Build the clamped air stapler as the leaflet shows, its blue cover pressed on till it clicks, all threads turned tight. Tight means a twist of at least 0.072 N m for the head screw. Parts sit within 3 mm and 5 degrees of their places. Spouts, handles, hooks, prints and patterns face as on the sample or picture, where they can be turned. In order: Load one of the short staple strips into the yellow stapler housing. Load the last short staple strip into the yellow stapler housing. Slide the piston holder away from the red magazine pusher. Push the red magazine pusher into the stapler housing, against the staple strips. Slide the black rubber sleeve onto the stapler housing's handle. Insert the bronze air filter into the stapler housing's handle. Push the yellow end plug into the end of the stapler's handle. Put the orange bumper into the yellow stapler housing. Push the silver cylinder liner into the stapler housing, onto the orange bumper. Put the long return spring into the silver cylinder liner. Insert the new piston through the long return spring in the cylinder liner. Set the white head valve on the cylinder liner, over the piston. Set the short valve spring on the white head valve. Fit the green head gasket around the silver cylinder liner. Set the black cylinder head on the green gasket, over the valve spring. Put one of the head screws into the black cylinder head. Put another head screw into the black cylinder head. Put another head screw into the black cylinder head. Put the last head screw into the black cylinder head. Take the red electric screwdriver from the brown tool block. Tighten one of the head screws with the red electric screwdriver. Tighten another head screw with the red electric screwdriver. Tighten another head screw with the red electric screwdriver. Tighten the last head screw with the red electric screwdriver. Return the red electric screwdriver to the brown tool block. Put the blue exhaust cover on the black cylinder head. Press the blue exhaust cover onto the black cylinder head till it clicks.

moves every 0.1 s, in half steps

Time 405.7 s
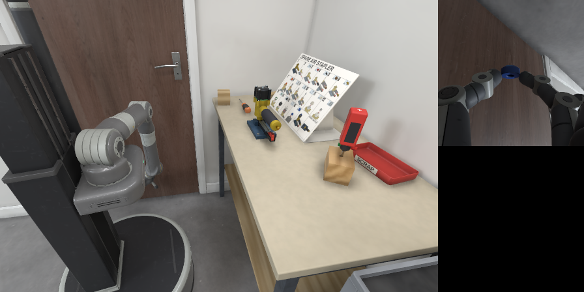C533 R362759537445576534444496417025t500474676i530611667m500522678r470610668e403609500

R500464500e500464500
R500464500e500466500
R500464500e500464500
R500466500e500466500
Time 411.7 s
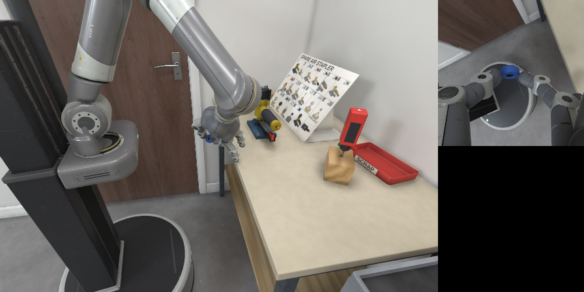C533 R495595412474576560590541486025t500474676i530608669m500521678r470608669e445482413

R590484438515482479500
R590494438515482479500
R590500438516482476500e575548461
R591506442516484476500
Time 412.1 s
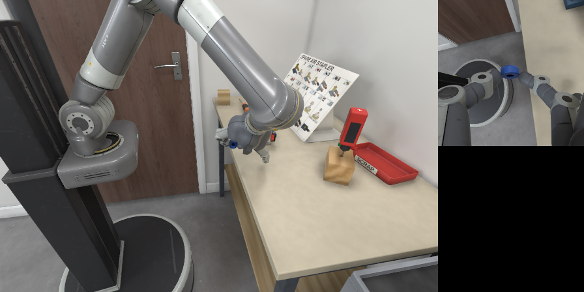C533 R515594399478573565596526504025t500474676i530608669m500521678r470608669e461491405

R592512444516484476500
R590518445516482476500
R588524446517482474500
R578530454517484474500
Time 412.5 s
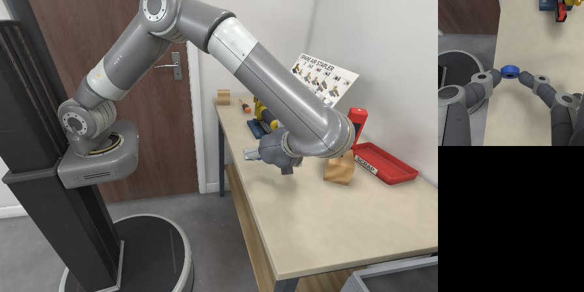C533 R535598387480567571598507521025t500474676i530608669m500521678r470608669e475505391

R562534462516486474500
R543536474512490480500
R526536485509494486500
R513534495505496491500
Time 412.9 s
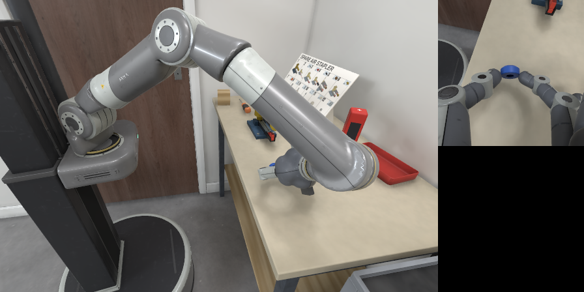C533 R543605382483563576596492528025t500474676i530608669m500521678r470608669e482517381

R504534499
R501534502e511516506
R501530502i500501499m500495498r500502499e510514509
R501516502
